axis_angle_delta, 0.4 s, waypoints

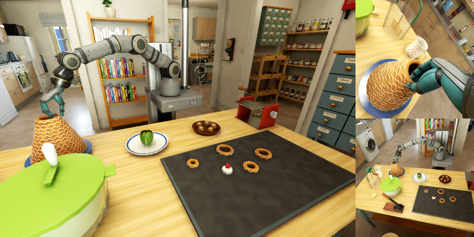R 301 -570 189, -2 9 -100, 26 -96 -10, 9, tips 13 29 104, 17 50 105, 3 51 105. Base. Camera 1023 -360 433, -84 36 -41, 39 92 -1

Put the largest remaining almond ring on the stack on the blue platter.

position: 0.0 0.0 -0.1; gripper: 1.6; thumb: 0.0 -0.3 0.0; index: 0.0 0.3 0.0; middle: -0.1 0.4 0.0
base: 0.0 0.0 0.0
